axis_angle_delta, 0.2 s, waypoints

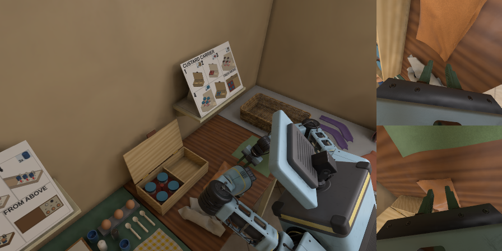R 510 -159 59, 40 29 -87, -91 4 -41, 29. L 471 85 60, 40 22 -89, -86 -24 -45, 31. Base. Camera 132 733 1141, 51 -57 -65, -74 -67 0

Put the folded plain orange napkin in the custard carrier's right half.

right position: 1.0 0.1 0.3; rotation: 0.03 0.51 -0.86 8.7
left position: -0.1 -0.2 0.3; rotation: -0.56 0.08 0.83 7.1; gripper: 3.4
